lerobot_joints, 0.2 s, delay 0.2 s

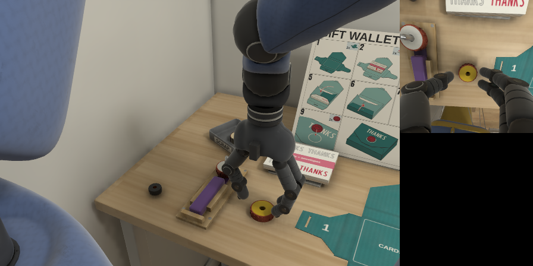R joints 140 9 -120 127 -45 29 -75, 512 75 45, -1 0 -100, 20 -98 0, 54, tips 0 -39 176, 15 38 178, -15 38 178. Torso joints 457. Camera 33 -228 553, 61 58 -53, 66 -75 -6
{"j1.pos": 140.1, "j2.pos": 9.2, "j3.pos": -119.5, "j4.pos": 127.0, "j5.pos": -44.7, "j6.pos": 28.7, "j7.pos": -75.3, "grip.pos": 36, "thumb_x.pos": 0.0, "thumb_y.pos": -38.9, "thumb_z.pos": 176.1, "index_x.pos": 15.2, "index_y.pos": 37.8, "index_z.pos": 178.0, "middle_x.pos": -15.2, "middle_y.pos": 37.7, "middle_z.pos": 177.9, "t1.pos": 456.5}

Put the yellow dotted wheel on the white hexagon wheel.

{"j1.pos": 138.3, "j2.pos": 8.5, "j3.pos": -120.2, "j4.pos": 127.3, "j5.pos": -44.6, "j6.pos": 26.3, "j7.pos": -75.0, "grip.pos": 36, "thumb_x.pos": 0.0, "thumb_y.pos": -39.5, "thumb_z.pos": 176.1, "index_x.pos": 15.2, "index_y.pos": 38.1, "index_z.pos": 177.9, "middle_x.pos": -15.2, "middle_y.pos": 36.9, "middle_z.pos": 177.8, "t1.pos": 456.5}
